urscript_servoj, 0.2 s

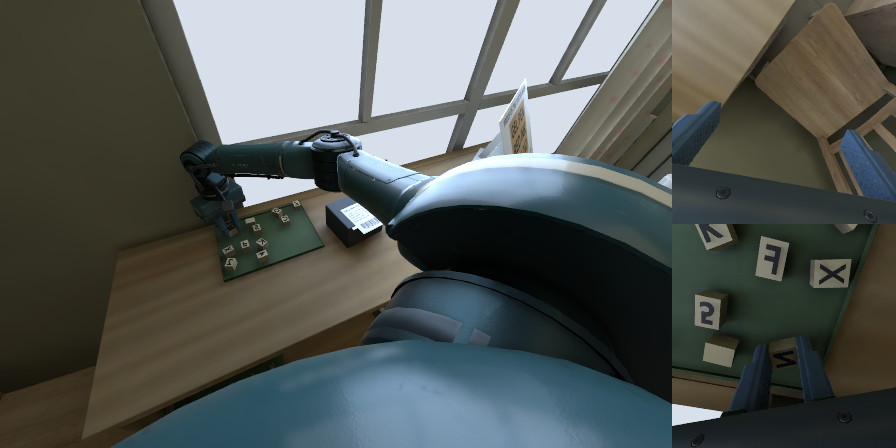R joints 74 27 -82 54 -102 82 -154, 599 -235 809, 0 0 -100, -2 100 0, 23. L joints 105 29 -93 72 102 -98 44, 549 172 1050, 0 0 -100, 0 100 0, 110. Torso joints 362. Base. Head -50 45. Camera 82 -62 1292, 46 -54 -71, -76 -65 0
servoj([1.2950, 0.4706, -1.4332, 0.9412, -1.7726, 1.4309, -2.6952]) # right
rq_move(202) # right
servoj([1.8398, 0.5065, -1.6245, 1.2583, 1.7725, -1.7156, 0.7609]) # left
rq_move(0) # left
set_torso([0.362])
set_base([0.000, 0.000, 0.0000])
set_head([-0.8665, 0.7850])

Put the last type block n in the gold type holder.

servoj([1.3099, 0.4793, -1.4298, 0.9590, -1.7678, 1.4491, -2.6878]) # right
rq_move(255) # right
set_base([0.000, 0.000, -0.0001])
